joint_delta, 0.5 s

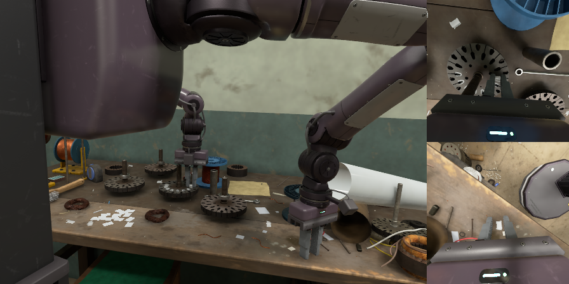R joints 83 70 -121 108 -54 -14 72, 360 -341 772, 0 0 -100, -79 61 0, 24. L joints 87 11 -117 66 -63 8 160, 547 74 813, 0 0 -100, 22 -98 0, 12. Torso joints 747. Base. Camera -259 -356 1123, 90 39 -17, 40 -92 3

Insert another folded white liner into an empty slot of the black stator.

R499499500500501500501487 L495502500497506498497515 B500500500
